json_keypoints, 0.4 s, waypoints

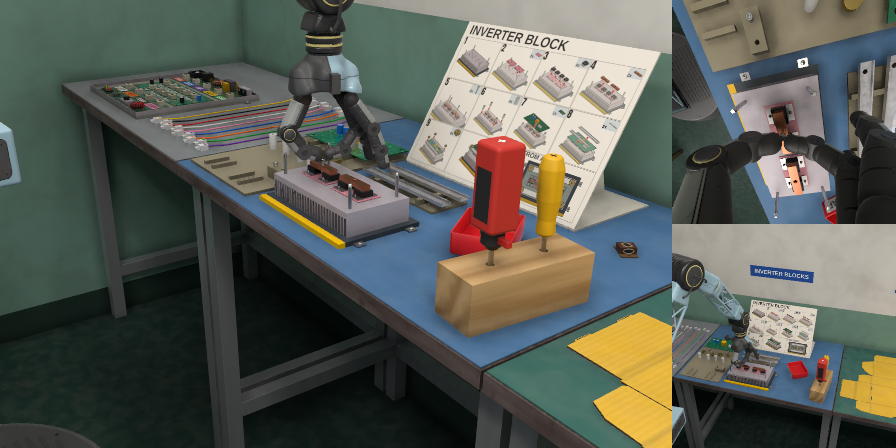R 634 -220 76, -3 -2 -100, 93 -36 -2, 1, tips 0 -15 158, 30 95 176, 0 10 160, -30 95 176. Base. Camera -87 -1140 457, 58 71 -40, 78 -63 0
{"arm": {"points": [637.6, -217.3, 195.7, 624.0, -216.1, 76.0, 643.9, -223.7, 75.6], "thumb": [0.0, -14.7, 157.9], "index": [30.3, 94.8, 176.3], "middle": [0.0, 9.9, 159.9], "ring": [-30.3, 95.4, 175.7]}, "base": [0.0, 0.0, 0.000]}

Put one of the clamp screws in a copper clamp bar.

{"arm": {"points": [637.6, -217.7, 190.8, 622.4, -216.0, 71.2, 645.7, -224.9, 70.7], "thumb": [0.0, -16.7, 157.5], "index": [30.3, 94.4, 176.4], "middle": [0.0, 11.0, 159.9], "ring": [-30.3, 95.0, 175.9]}, "base": [-0.1, 0.0, 0.000]}
